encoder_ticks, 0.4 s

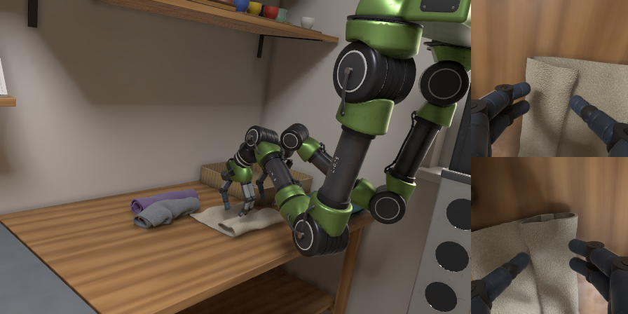R joints -22 5 117 -15 -87 -159, 493 -82 78, -6 0 -100, -100 5 6, 44, tips 0 -31 146, 12 30 147, -12 30 147. L joints -20 4 118 -14 -87 -160, 492 94 78, -6 0 -100, 100 6 -6, 44, tips 0 31 146, 12 -30 147, -12 -30 147. Torso joints 588. Base. Camera -292 1039 533, 63 -74 -23, -73 -67 13
1799,2102,3376,1881,1054,237,44,0,-31,146,12,30,147,-12,30,147,1816,2094,3386,1887,1053,227,44,0,31,146,12,-30,147,-12,-30,147,588,0,0,2048

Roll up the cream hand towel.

1791,2087,3400,1871,1059,240,45,0,-32,146,12,31,147,-12,30,147,1808,2078,3410,1878,1060,232,45,0,32,146,12,-30,147,-12,-30,147,588,0,0,2048
